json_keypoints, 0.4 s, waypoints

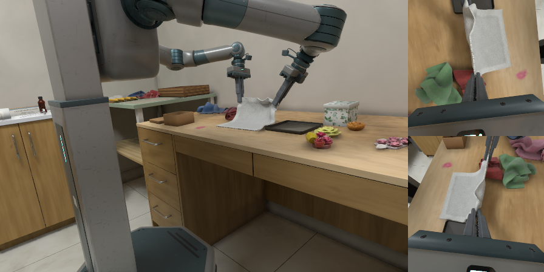R 645 -180 827, -17 53 -83, 99 5 -16, 5. L 652 40 835, -17 -17 -97, -99 2 17, 3. Base. Camera -282 -832 962, 60 77 -23, 77 -63 -9
{"right": {"points": [665.3, -243.2, 927.1, 633.2, -180.2, 829.4, 657.7, -178.9, 825.3]}, "left": {"points": [672.8, 60.9, 951.6, 641.1, 40.2, 837.1, 663.7, 39.8, 833.2]}, "base": [0.0, 0.0, 0.000]}

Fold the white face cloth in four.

{"right": {"points": [649.3, -241.3, 930.2, 624.6, -181.4, 828.5, 649.4, -180.4, 826.1]}, "left": {"points": [648.9, 58.1, 955.0, 625.3, 39.1, 838.3, 648.6, 39.1, 835.9]}}
